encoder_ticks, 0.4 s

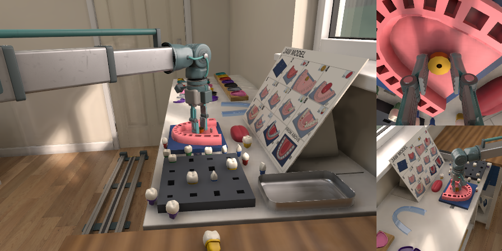R joints 52 88 160 147 0 -88 86, 524 -602 41, 0 -1 -100, 68 -74 0, 26. Torso joints 610. Base. Camera -227 -573 338, 93 1 -36, -1 -100 -6
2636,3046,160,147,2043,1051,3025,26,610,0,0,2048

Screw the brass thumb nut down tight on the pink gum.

2637,3045,159,147,2047,1055,3698,22,610,0,0,2048
